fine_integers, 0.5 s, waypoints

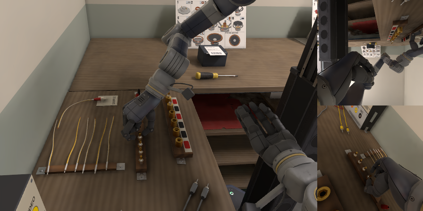R 431 15 25, 7 3 -100, 89 46 8, 12, tips 17 28 107, 18 66 108, 7 43 74, -10 40 66, -22 39 59. L 210 149 193, 34 -82 46, 48 57 66, 0, tips 15 -42 123, 21 -51 125, 4 -49 124, -12 -51 122, -27 -53 109. Base. Camera 466 542 493, -14 -82 -56, -99 15 3
43141,1500,2462,16143,26451,980,1168,1716,2784,10672,1762,6593,10813,661,4310,7377,-1010,4017,6592,-2171,3939,5927,21023,14854,19312,9280,5788,-3014,0,1467,-4153,12327,2112,-5144,12527,448,-4944,12450,-1227,-5107,12174,-2742,-5287,10937,0,0,0

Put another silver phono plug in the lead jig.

43153,1464,1222,16137,26443,994,988,1748,3019,10672,1811,6344,10811,662,4311,7388,-1015,4012,6550,-2147,3950,5930,21019,14770,19354,9283,5788,-3013,0,1524,-4240,12282,2141,-4877,12476,453,-4922,12438,-1227,-5129,12173,-2710,-5298,10930,-31,-5,1
